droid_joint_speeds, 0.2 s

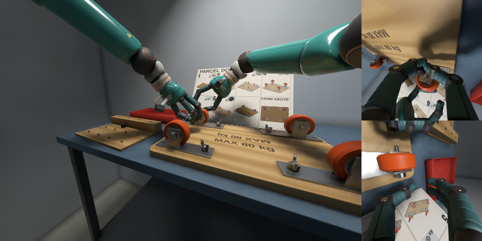R joints 100 25 -33 31 90 -75 -57, 720 -1 87, 13 71 -69, 24 66 71, 22, tips 0 -20 145, 12 18 147, -12 19 147. L joints 129 53 -121 92 -34 19 80, 602 20 56, 25 -61 -75, 62 70 -36, 1, tips 0 11 144, 12 3 143, -12 -16 146. Torso joints 401. Base. Camera 191 12 158, 96 12 -25, 13 -99 0

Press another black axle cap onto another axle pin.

[-0.32, 0.25, -0.24, 0.67, 0.19, 0.14, 0.27, 0.83, 0.000, 0.000, 0.000, 0.000, 0.000, 0.000, 0.000, 0.000, 0.000, -0.35, -0.04, 0.42, -0.44, 0.04, 0.39, -0.42, 1.00, 0.000, 0.000, 0.000, 0.000, 0.000, 0.000, 0.000, 0.000, 0.000, 0.002, 0.000, 0.000, 0.00]
